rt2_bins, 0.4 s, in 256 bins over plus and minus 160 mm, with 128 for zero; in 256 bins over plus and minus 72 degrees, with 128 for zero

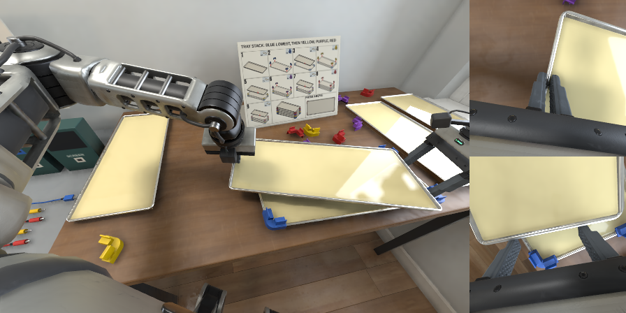R 499 -345 945, -6 18 -98, 98 18 -2, 87. L 416 116 949, 36 1 -93, 18 -98 6, 8. Base. Camera 118 24 1275, 67 21 -71, 29 -96 0

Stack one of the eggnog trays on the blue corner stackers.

0 157 109 127 128 128 143 55 110 95 128 128 128 143 255 128 128 128
